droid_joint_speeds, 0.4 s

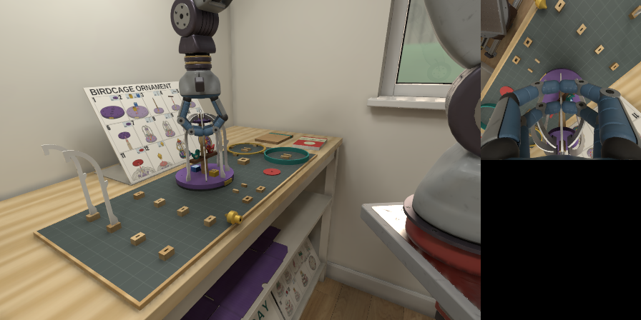R joints 38 24 108 0 48 -45, 700 -316 956, 0 0 -100, 99 12 0, 0, tips 18 -8 130, 18 5 130, -18 8 131, -18 -8 130. Torso joints 378. Base. Camera 641 311 1105, -4 -94 -33, -100 5 -2

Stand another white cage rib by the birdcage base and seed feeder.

[0.00, 0.01, 0.01, 0.00, -0.01, 0.02, 1.00, 0.000, 0.000, 0.000, 0.000, 0.000, 0.000, 0.000, 0.000, 0.000, 0.000, 0.000, 0.000, 0.000, 0.000, 0.000, 0.000]
